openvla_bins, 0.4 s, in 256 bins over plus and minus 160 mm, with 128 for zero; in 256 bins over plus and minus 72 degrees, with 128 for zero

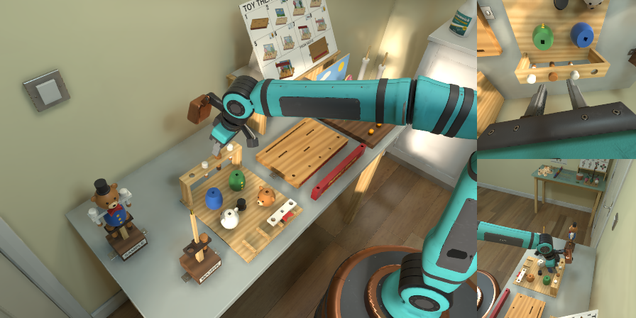R -53 -36 1010, -28 52 81, -56 59 -58, 40. Camera 875, 0 -69 -73

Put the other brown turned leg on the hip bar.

128 128 131 128 128 129 92
